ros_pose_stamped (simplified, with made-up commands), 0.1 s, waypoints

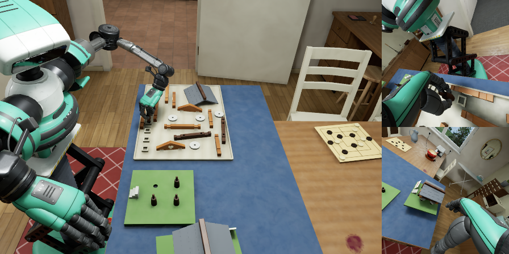R 378 -461 401, 0 0 -100, 100 0 0, 96, tips 15 -12 123, 21 106 124, 4 106 125, -13 107 122, -28 104 102. L 309 303 75, 0 0 -100, 59 81 0, 11, tips 14 -32 124, 25 -58 126, 6 -58 125, -10 -41 57, -21 -40 52. Base. Camera 621 -741 915, -8 76 -64, 99 13 3
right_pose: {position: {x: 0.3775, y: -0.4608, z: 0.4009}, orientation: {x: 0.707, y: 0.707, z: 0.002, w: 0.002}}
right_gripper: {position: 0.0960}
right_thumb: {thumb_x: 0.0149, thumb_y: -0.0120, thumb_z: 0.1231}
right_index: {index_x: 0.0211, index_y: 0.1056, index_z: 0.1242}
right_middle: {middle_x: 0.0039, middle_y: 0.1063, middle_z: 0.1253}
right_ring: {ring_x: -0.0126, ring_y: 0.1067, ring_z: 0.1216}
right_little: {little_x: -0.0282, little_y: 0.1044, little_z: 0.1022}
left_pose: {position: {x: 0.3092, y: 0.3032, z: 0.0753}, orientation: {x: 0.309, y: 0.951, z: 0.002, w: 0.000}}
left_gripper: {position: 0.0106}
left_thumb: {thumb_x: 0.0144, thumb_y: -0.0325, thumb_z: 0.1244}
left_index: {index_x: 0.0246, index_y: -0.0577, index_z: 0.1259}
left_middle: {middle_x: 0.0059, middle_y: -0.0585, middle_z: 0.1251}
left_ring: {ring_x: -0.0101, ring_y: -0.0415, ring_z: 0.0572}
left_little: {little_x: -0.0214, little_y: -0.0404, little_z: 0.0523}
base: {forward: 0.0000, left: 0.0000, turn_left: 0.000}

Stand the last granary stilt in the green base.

right_pose: {position: {x: 0.3780, y: -0.4613, z: 0.4005}, orientation: {x: 0.707, y: 0.707, z: 0.000, w: 0.000}}
left_pose: {position: {x: 0.3526, y: 0.1661, z: 0.0887}, orientation: {x: 0.305, y: 0.952, z: -0.003, w: -0.002}}
left_gripper: {position: 0.0000}
left_thumb: {thumb_x: 0.0174, thumb_y: -0.0505, thumb_z: 0.1184}
left_index: {index_x: 0.0216, index_y: -0.0467, index_z: 0.1219}
left_middle: {middle_x: 0.0059, middle_y: -0.0515, middle_z: 0.1221}
left_ring: {ring_x: -0.0101, ring_y: -0.0432, ring_z: 0.0555}
left_little: {little_x: -0.0216, little_y: -0.0418, little_z: 0.0510}
base: {forward: 0.0001, left: -0.0006, turn_left: 0.000}
